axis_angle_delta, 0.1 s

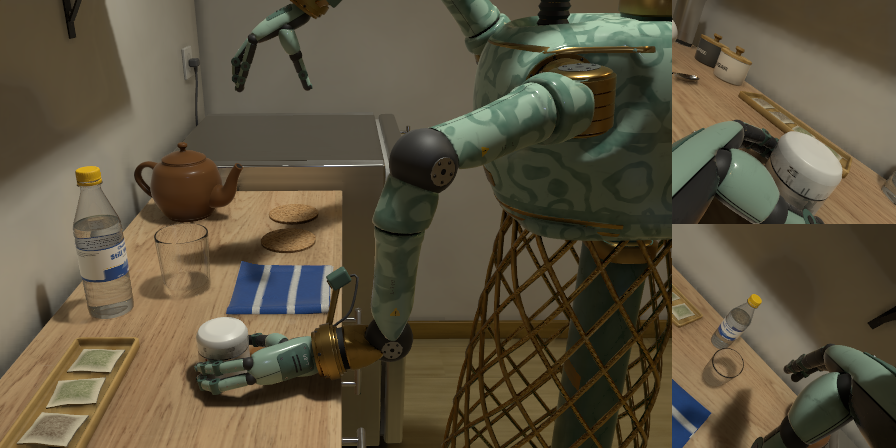R 461 20 304, 0 0 -100, 100 0 0, 81, tips 13 -10 103, 18 89 104, 3 90 105. L 503 296 22, 79 -54 -27, -57 -82 0, 67, tips 13 0 105, 18 -78 105, 4 -81 105. Camera 357 927 459, 1 -92 -39, -100 -1 -1

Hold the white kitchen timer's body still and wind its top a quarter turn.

right position: -0.1 0.1 0.0; rotation: 0.44 -0.88 0.18 0.1
left position: 0.2 -0.1 -0.1; rotation: 0.38 0.57 0.73 0.1; gripper: 6.0; thumb: 0.0 -0.4 0.0; index: 0.0 0.5 0.0; middle: 0.0 0.5 0.0
